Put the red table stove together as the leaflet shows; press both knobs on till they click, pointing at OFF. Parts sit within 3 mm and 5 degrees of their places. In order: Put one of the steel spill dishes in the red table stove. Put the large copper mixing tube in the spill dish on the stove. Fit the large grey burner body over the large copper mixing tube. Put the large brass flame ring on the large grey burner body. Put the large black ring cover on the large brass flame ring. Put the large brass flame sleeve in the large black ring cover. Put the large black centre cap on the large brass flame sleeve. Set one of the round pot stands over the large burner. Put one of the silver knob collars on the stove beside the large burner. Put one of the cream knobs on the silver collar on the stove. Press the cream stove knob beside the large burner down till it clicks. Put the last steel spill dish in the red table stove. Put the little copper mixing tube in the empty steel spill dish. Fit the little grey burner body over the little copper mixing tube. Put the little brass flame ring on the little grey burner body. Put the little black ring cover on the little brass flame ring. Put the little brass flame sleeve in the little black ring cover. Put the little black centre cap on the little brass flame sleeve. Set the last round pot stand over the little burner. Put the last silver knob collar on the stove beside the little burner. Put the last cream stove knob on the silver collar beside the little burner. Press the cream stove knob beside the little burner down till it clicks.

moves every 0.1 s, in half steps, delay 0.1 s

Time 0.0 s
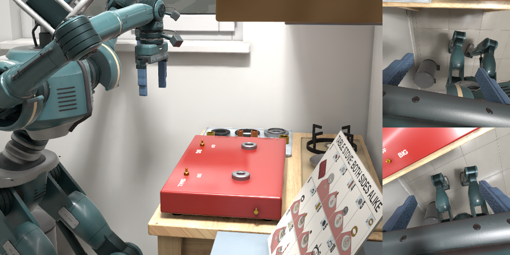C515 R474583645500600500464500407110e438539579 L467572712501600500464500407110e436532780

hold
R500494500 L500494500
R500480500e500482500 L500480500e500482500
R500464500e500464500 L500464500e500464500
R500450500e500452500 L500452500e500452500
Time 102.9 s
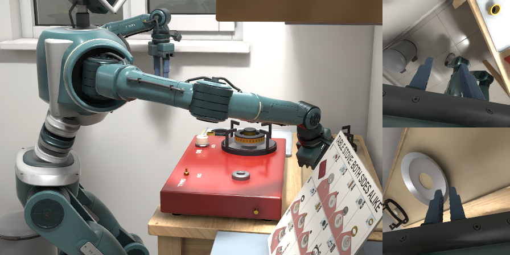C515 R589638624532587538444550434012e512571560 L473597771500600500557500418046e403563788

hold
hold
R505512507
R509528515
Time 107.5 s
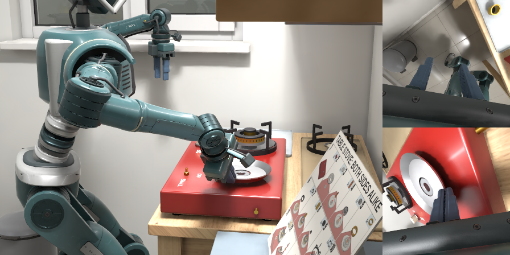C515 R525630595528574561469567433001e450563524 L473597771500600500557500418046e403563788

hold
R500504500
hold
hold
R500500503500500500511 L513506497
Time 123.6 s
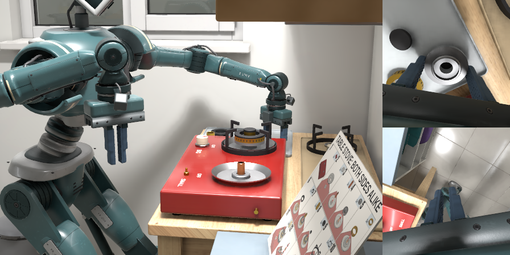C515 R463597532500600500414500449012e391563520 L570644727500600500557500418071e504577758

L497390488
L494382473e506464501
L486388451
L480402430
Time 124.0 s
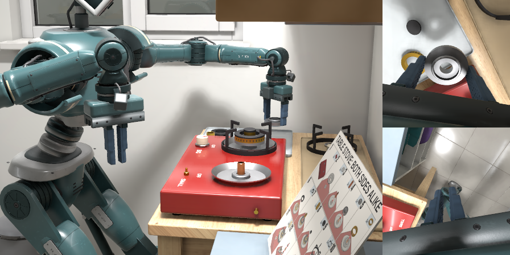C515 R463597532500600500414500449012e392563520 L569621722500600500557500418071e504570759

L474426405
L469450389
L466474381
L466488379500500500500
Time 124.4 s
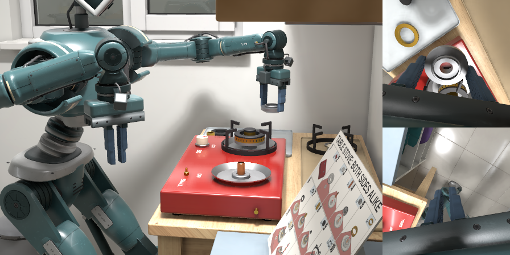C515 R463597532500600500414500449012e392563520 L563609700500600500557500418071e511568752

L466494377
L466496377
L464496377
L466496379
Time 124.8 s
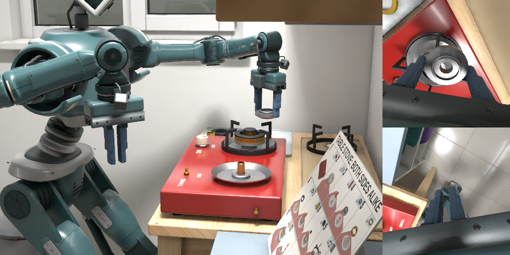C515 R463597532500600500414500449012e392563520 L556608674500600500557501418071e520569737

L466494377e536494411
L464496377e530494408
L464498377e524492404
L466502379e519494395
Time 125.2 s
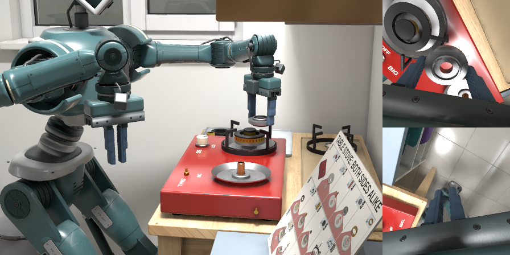C515 R463597532500600500414500449012e391563520 L548607648500600500557501418071e526568718

L466506379e511498393
L466514381e503502394
L469526395e496510405
L475536416
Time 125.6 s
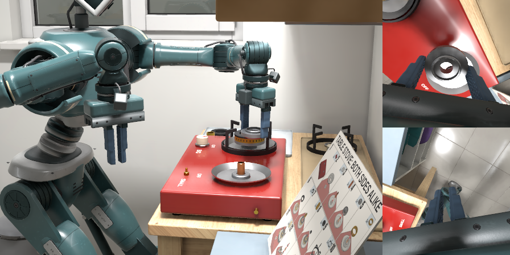C515 R463597532500600500414500449012e391563520 L541610624499600501557501418071e527568696

L485536445
L493526469
L497514488
hold
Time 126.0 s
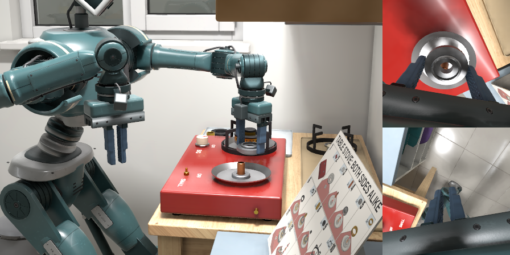C515 R463597532500600500414500449012e391563520 L539616615499600500557500418071e526571688

hold
hold
L491500493
L479504486
L472516480500500498500
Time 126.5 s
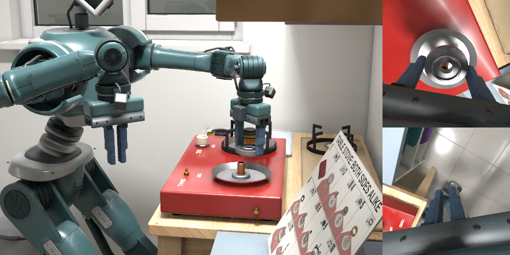C515 R463597532500600500414500449012e391563520 L537617614499600500557500418071e526571687

L472526480
L481526486
L492524495
L500528500
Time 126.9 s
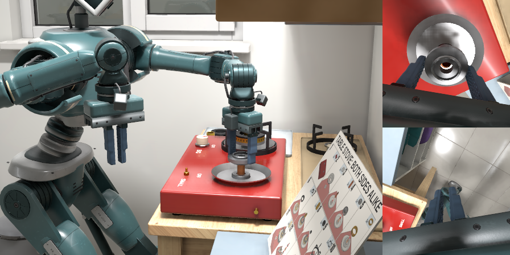C515 R463597532500600500414500449012e391563520 L533622611500600500557500418071e525574685

L500532500
L500526500
L500520500
L500510500
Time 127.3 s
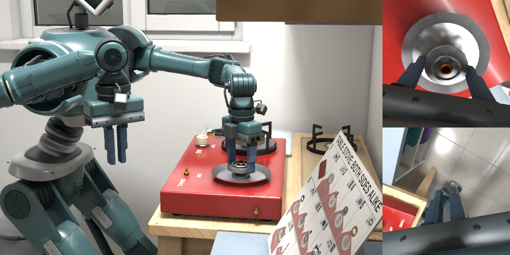C515 R463597532500600500414500449012e391563520 L533628611500600500557500418071e525577685

hold
hold
L500500502500500500510
L500500502500500500509
L500500500
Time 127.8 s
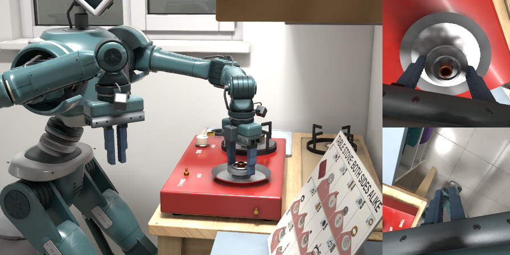C515 R463597532500600500414500449012e391563520 L533629611500600500557500418076e525577685

hold
L500498500
L500486500
L500470500
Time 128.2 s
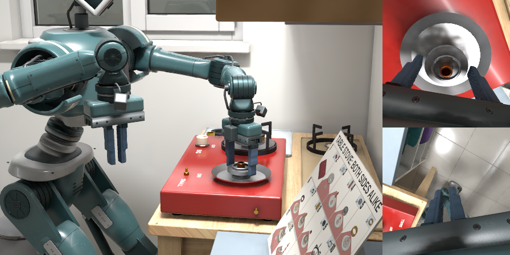C515 R463597532500600500414500449012e391563520 L533628611500600500557500418080e525577685

L502440502
L501418510500500500503
L504418545
L509438585e515464580
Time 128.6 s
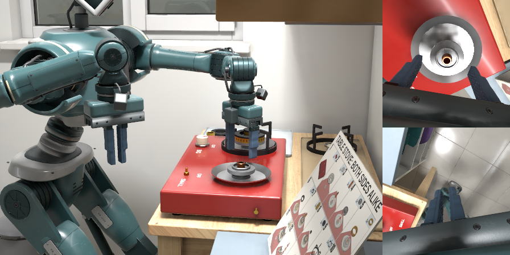C515 R463597532500600500414500449012e391563520 L533613615500600500557500418083e526570688

L515466614e513472611
L514488626e504486623
L513502630
L513502630
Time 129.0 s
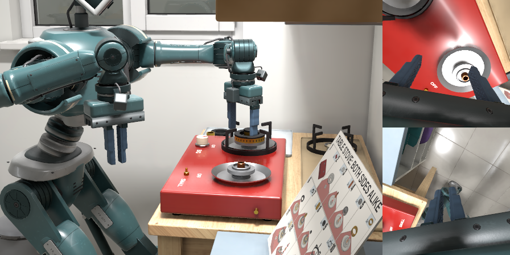C515 R463597532500600500414500449012e391563520 L536608640501600499557499418083e527566713

L513504632
L513502634
L513502632
L513502632502500502500
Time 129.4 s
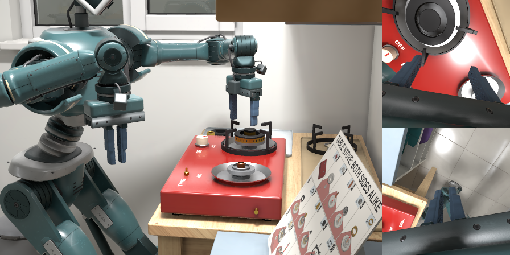C515 R463597532500600500414500449012e391563520 L539609667501600499557499418083e519567739

L513502628
L513500628
L513500632
L513504628
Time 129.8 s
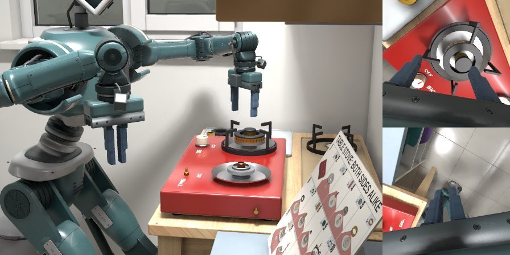C515 R463597532500600500414500449012e391563520 L542609698500600500557500418083e504567759

L514518624
L512538617
L512566599
L509592581
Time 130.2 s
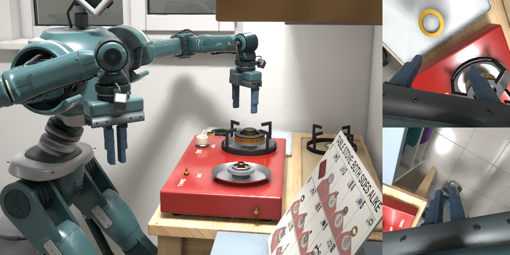C515 R463597532500600500414500449012e391563520 L544617719500600500557500418083e490566770

L507598563500500500500
L504586550
L503560536
L502536522
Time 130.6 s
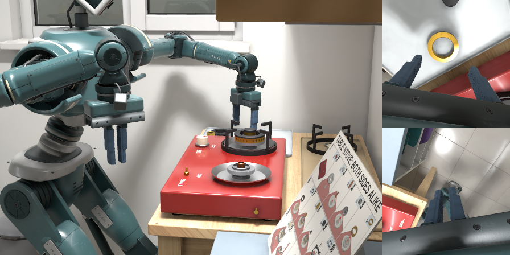C515 R463597532500600500414500449012e391563520 L545634730500600500557500418083e485567773

L501518510
hold
hold
hold
L500514500
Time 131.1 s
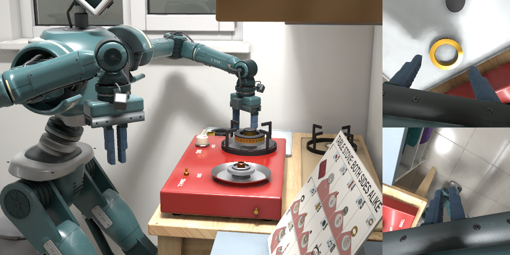C515 R463597532500600500414500449012e391563520 L545637732500600500557500418083e484567773

L502530500
L500550498
L500558498
L500550500
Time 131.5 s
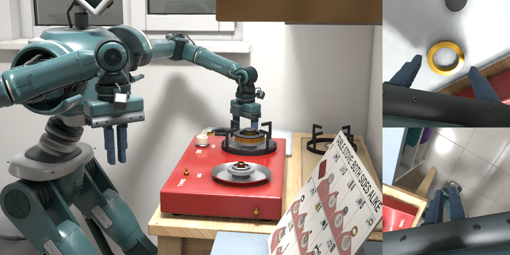C515 R463597532500600500414500449012e391563520 L545646732500600500557500418083e486569772

L500532500500500500483
L500516500
L500506500
hold
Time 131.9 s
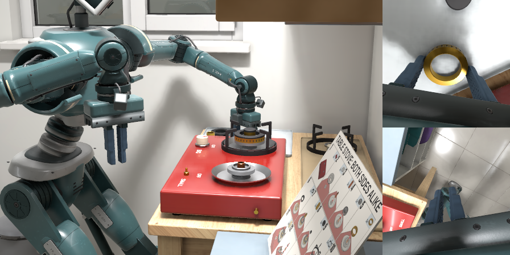C515 R463597532500600500414500449012e391563520 L545650732500600500557500418072e487570771

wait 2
L500486500500500500491
L500468500
L502436500
L500408496
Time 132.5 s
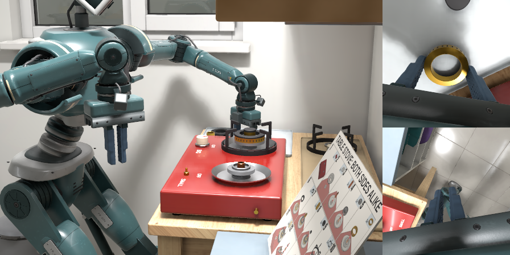C515 R463597532500600500414500449012e391563520 L545646732500600501557500418071e486569772

L499386484
L497378470
L495388445
L493404419
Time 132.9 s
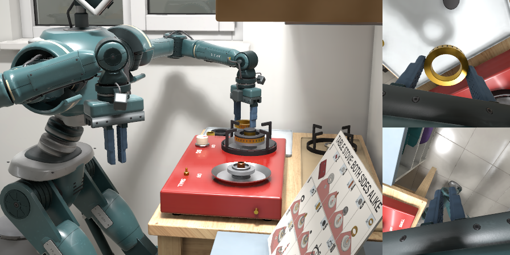C515 R463597532500600500414500449012e391563520 L545623727500600500557500418071e486566772

L491430395e563500463
L488454381e572500452
L487476372e579502438
L487490370
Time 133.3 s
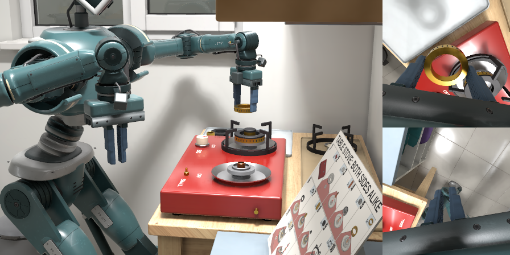C515 R463597532500600500414500449012e391563520 L543610705500600500557500418071e501567762

L487496370
L487496370
L487496372
L485494368
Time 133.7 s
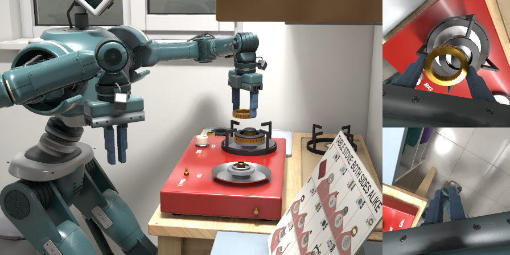C515 R463597532500600500414500449012e391563520 L540609677499600500557501418071e517569743

L485494368
L487494368498500498500e544490383
Re500500500 L487498370
L485498370
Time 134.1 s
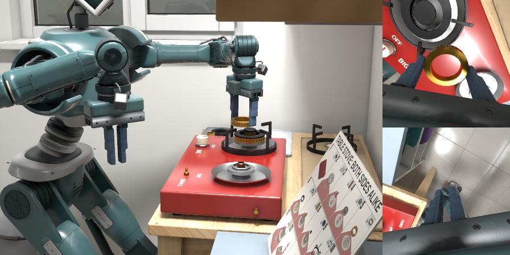C515 R463597532500600500414500449012e392564520 L537608650500600500557500418071e526567719

L485504370
L486516374
L489528387
L492534407
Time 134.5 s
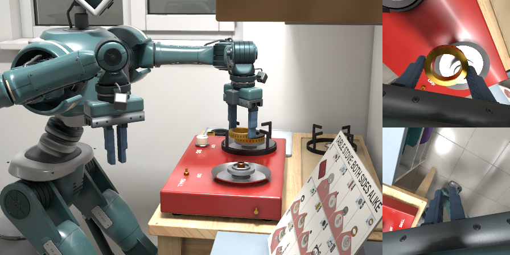C515 R463597532500600500414500449012e391563520 L534610623500600500557501418071e527567694

L495534437
L497528466
L499516488
L500504498500500500500
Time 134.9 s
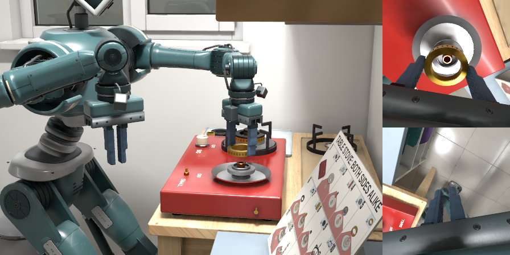C515 R463597532500600500414500449012e391563520 L533617611500600500557500418071e525570685

hold
hold
L502510502
L502522502
L502532502
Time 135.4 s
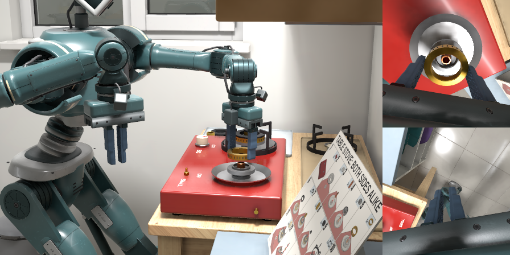C515 R463597532500600500414500449012e391563520 L533620611500600500557500418071e525571685

L500532500
L500526500
L500516500
hold
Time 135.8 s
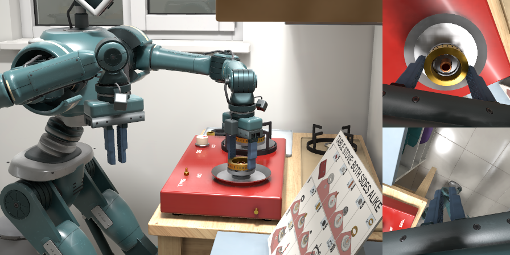C515 R463597532500600500414500449012e391563520 L533625611500600500557500418071e525574685

hold
L500498500
hold
L500500500500500500510
L500500500500500500508
hold
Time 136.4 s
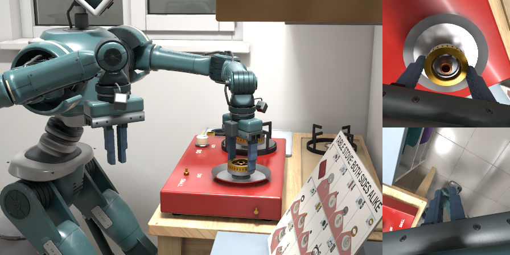C515 R463597532500600500414500449012e391563520 L533626611500600500557500418079e525574685

hold
L500498500
L500488500
L500470504
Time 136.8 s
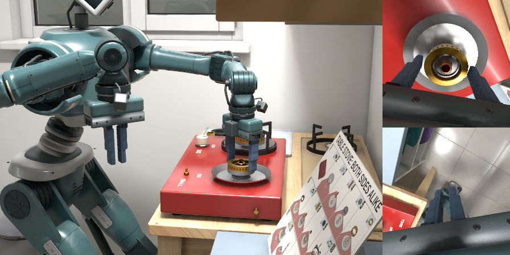C515 R463597532500600500414500449012e391563520 L533625611500600500557500418079e525573685

L498446518
L499426538500500500506
L498426572
L497440602502500498500
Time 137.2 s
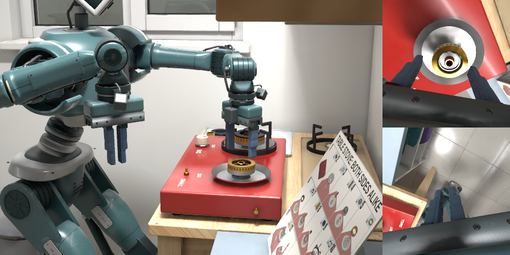C515 R463597532500600500414500449012e391563520 L533613617500600500557500418085e527567693

Re498500500 L498464620e504470615
L497482626502500498500
L495496628
L495502632502500500500
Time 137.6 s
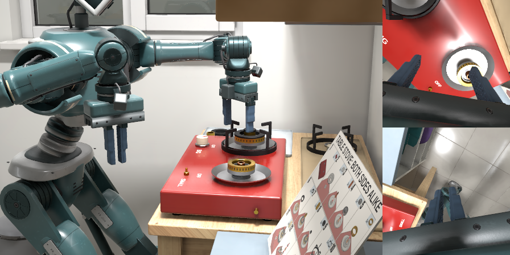C515 R463597532500600500414500449012e391563520 L532606642502600501557499418085e526564718

L495504632502500500500
L495504632
L495504630504500498500
L495504630
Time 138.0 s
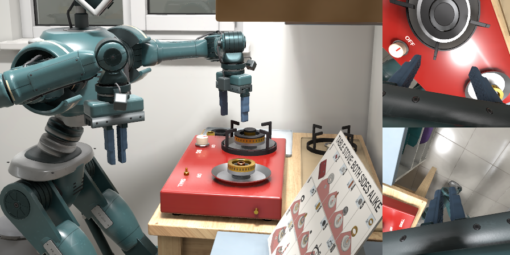C515 R463597532500600500414500449012e391563520 L531607673503600502557499418085e516565744

L495502628
L497502630502500500500
L497502628
L497504632502500498500
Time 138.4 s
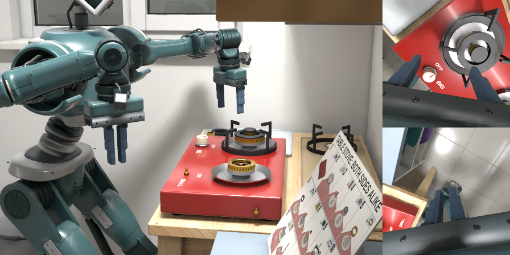C515 R463597532500600500414500449012e391563520 L530607697504600502557500418085e497565765

L495504628
L495502630502500498500
L495502630
L497504628502500498500
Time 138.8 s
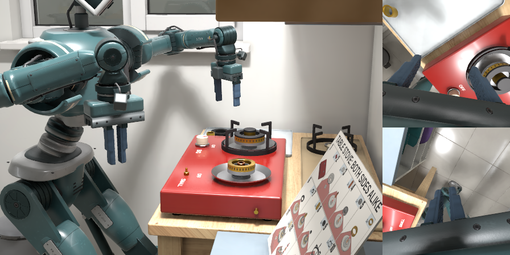C515 R463597532500600500414500449012e391563520 L529608727506600503557499418085e473563777

L497510626e414496521
L495520626502500498500
L496534622
L496548620502500498500
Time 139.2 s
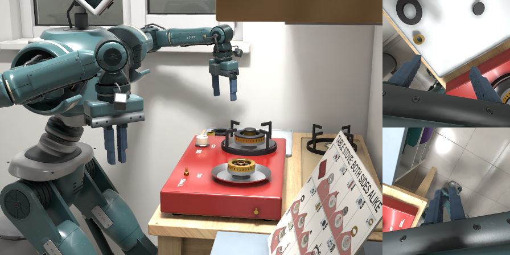C515 R463597532500600500414500449012e391563520 L528610751507600504557499418085e456562781

L497566610
L498578600502500498500e478498500
L499580580e488508501
L499576562502500498500
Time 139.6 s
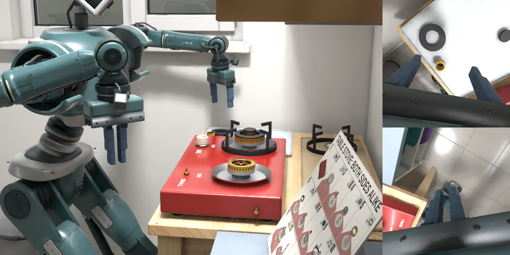C515 R463597532500600500414500449012e391563520 L528627775508600505557500418085e450561781

L498558542
L498536524
L501516508
hold
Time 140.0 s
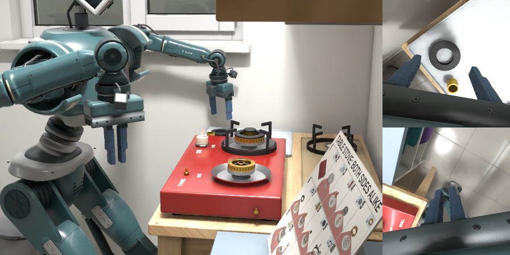C515 R463597532500600500414500449012e391563520 L527635781508599506557500418085e451561781

L500500500
hold
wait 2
L498514498
L498532496
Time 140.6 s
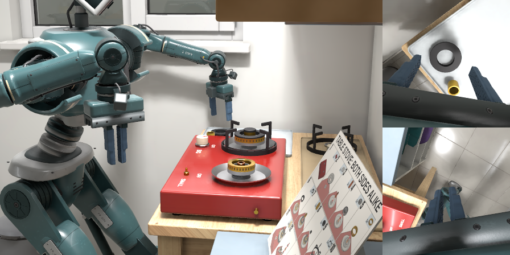C515 R463597532500600500414500449012e391563520 L527636781509599506557500418085e451561781

L498552496
L498560498
L498548498
L498532500500500500484
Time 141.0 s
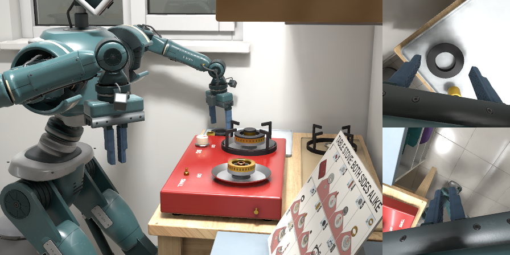C515 R463597532500600500414500449012e391563520 L527646781508599506557500418085e454561781

L500516500
hold
hold
hold
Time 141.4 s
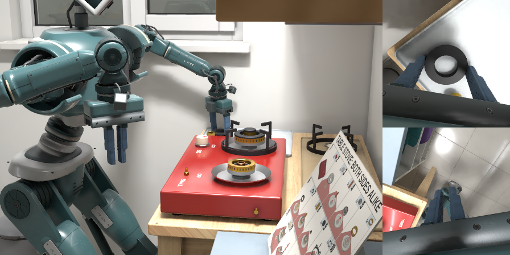C515 R463597532500600500414500449012e391563520 L527649781508599506557500418073e455562781

L502502500500500500495
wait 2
L500502500
L500500500
L500488498
L500470496e486502501
L501440490e474504502
L502414478
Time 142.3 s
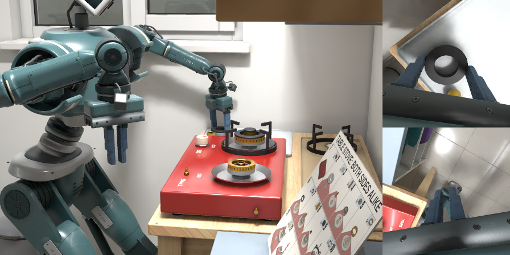C515 R463596532500600500414500449012e391563520 L527640779508599506557500418073e453562781

L504402454
L504404430
L506420408
L507438390500500500500e532506499
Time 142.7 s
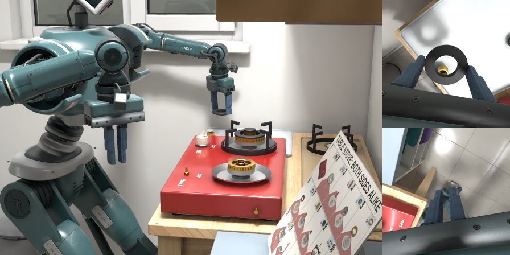C515 R463597532500600500414500449012e391563520 L528624766508599506557500418073e451561781

L508456378e548512498
L507468374
L507476374
L507478370
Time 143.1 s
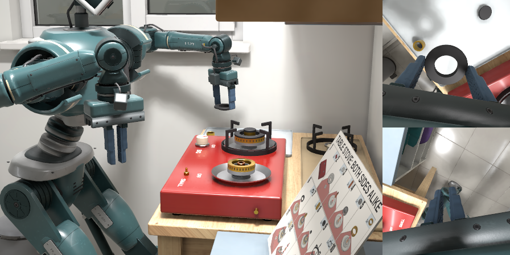C515 R463597532500600500414500449012e391563520 L529616740508599506557500418073e463562780

L509478370
L507478370
L507478372500500498500
L507478372
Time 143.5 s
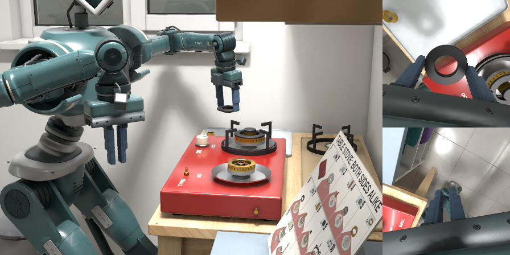C515 R463597532500600500414500449012e391563520 L531611713508599506557500418073e486565772

L509478372e615502425
L509476370e610498411
L507476372e601494402
L507478372e591494393
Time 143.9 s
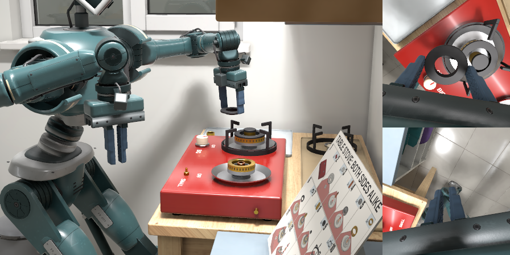C515 R463597532500600500414500449012e391563520 L532607686508599506557500418073e509565754

L507478372e576488386
L507478370e564474381
L507478370e550462380
L507480370e538468379
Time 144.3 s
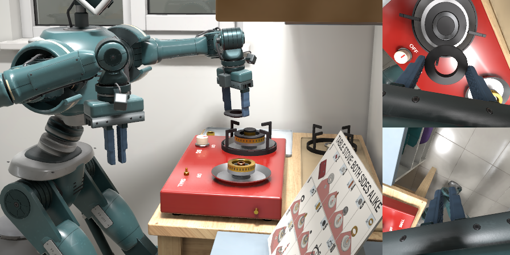C515 R463597532500600500414500449012e391563520 L534602659508599507557501418073e523560729

L507488372e528484376
L507502372e517490373
L507522374e506500378
L506540380e499518388
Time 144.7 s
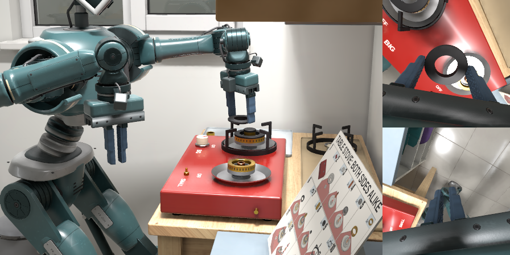C515 R463597532500600500414500449012e392564520 L535603632508599507557501418073e527557702

Re498494500 L506554400e494526405
L504564424
L504556450
L502534472
